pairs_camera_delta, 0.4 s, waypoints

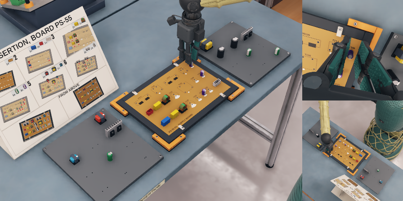R 130 -158 1589, 0 69 73, 71 -51 48, 20. Camera 1102, 0 -69 -72

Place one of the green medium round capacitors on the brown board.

position x=+46 y=-29 z=-11 rotation rx=+0.0 ry=+0.0 rz=+0.0 grip=+2
